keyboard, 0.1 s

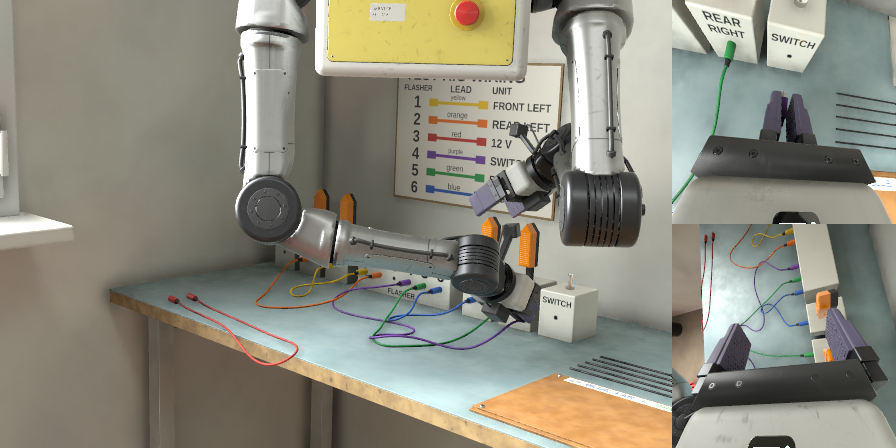R 292 229 1591, -59 61 53, 72 12 68, 94. L 324 385 1459, 59 55 59, 71 0 -71, 11. Base. Camera 456, 0 17 99, 100 -2 0

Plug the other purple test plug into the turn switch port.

L> d9 f2 w8 x11
